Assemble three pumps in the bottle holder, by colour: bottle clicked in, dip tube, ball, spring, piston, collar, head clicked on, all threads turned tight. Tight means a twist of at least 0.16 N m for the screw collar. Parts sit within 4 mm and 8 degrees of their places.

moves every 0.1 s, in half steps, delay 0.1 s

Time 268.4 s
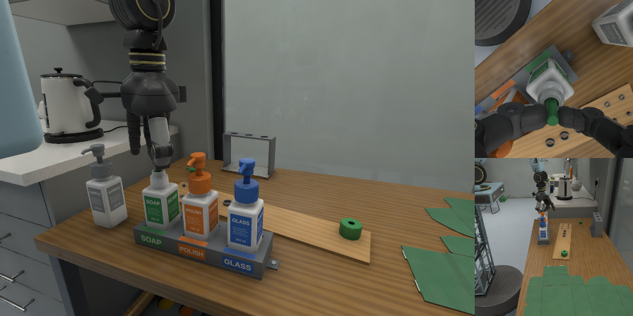C519 R460543363497600504452495588007t500482657i530606672m500512660r470599675e449363330

Rt500500499i500501500m500500501r500501500
Rt500499500m500501500r500501500
Rt500499500
Rt500499500m500501499
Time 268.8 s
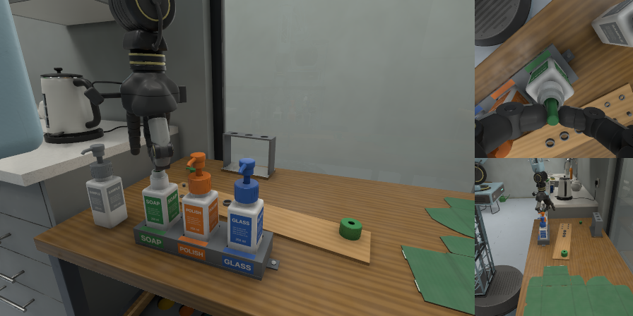C519 R460543363497600504452495588009t500481657i530606671m500514660r470600675e449363330

Rt500497500m500502500
R500498500t500493500i500505497m500508500r500506497
R500480498t500493500i500508495m500509500r500513492
R500464498t500496500i500513490m500506500r500512492
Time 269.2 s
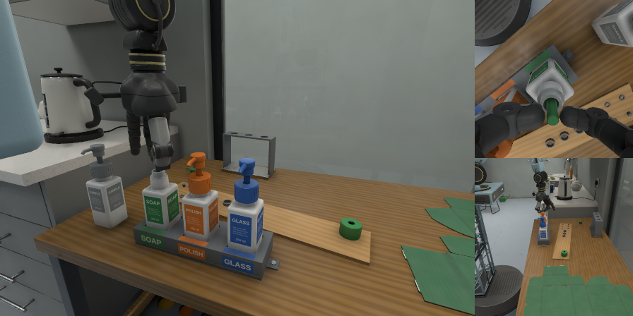C519 R460543363497600504452495588018t500477657i530608670m500518660r470604673e449363330

R500458498t500499500i500508493r500515488
R500464500r500513490
R500480502i500505496r500510492
Ri500513489
